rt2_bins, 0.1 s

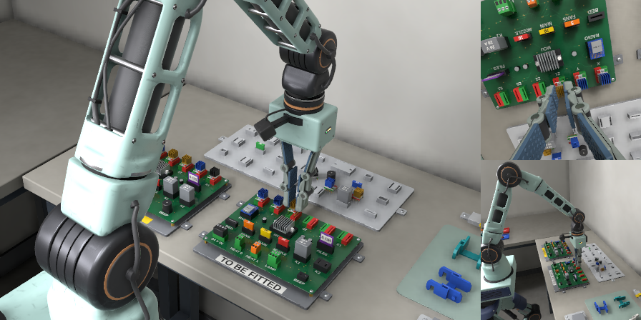R 463 7 52, 1 0 -100, -6 100 0, 12. Base. Camera -336 -493 749, 66 51 -55, 63 -78 3

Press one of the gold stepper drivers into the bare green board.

0 127 128 127 128 128 128 243 128 128 128
